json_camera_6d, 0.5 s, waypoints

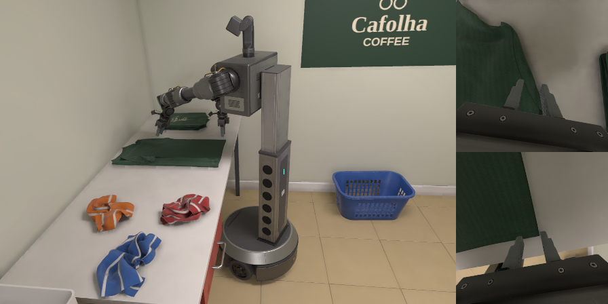R -33 -124 2134, 4 90 43, 14 -43 89, 33. L -476 -130 2184, -38 76 53, 40 -39 83, 33. Base. Camera 1723, -4 -89 -46
{"right": {"position": [-0.033, -0.124, 2.134], "rotation": [-0.989, -0.030, 0.144, 0.143, -0.432, 0.890], "gripper": 0.033}, "left": {"position": [-0.476, -0.130, 2.184], "rotation": [-0.836, -0.527, 0.151, 0.395, -0.388, 0.832], "gripper": 0.033}, "base": [0.000, 0.000, 0.000]}

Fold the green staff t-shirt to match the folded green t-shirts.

{"right": {"position": [-0.030, -0.093, 2.156], "rotation": [-0.990, -0.028, 0.138, 0.138, -0.410, 0.902], "gripper": 0.033}, "left": {"position": [-0.476, -0.099, 2.202], "rotation": [-0.826, -0.541, 0.162, 0.393, -0.345, 0.852], "gripper": 0.033}, "base": [0.000, 0.000, 0.000]}
